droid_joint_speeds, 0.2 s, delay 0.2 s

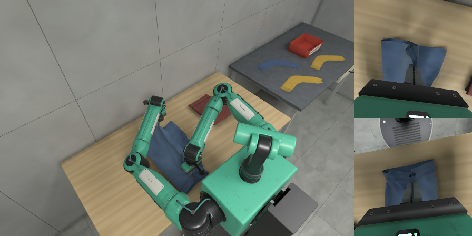R joints 93 12 -108 125 -98 74 -68, 344 18 106, -1 0 -100, -2 100 0, 4. L joints 76 5 -70 65 -116 98 56, 710 -18 167, 10 0 -100, 2 -100 0, 2. Torso joints 645. Base. Camera -88 454 1287, 51 -41 -76, -63 -78 -1

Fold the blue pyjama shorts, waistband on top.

[0.02, 0.15, -0.15, 0.10, -0.10, -0.10, -0.03, 0.98, -0.03, -0.28, -0.08, -0.30, -0.08, -0.15, 0.01, 1.00, -0.001, 0.000, 0.000, 0.00]
